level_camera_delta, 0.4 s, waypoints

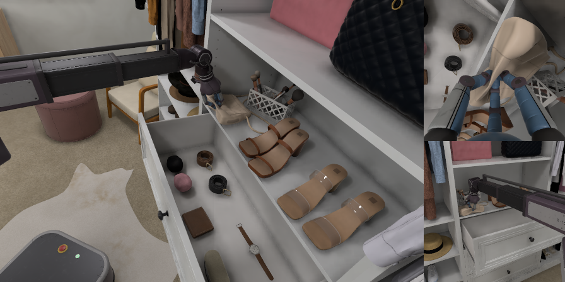R 82 596 936, 36 92 15, 85 -39 35, 0, tips 0 -9 148, 5 4 148, -4 5 148. Camera 917, 7 65 76, 99 -10 0

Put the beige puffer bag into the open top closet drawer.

R405454451518486465552t500534475i461476460m537477461
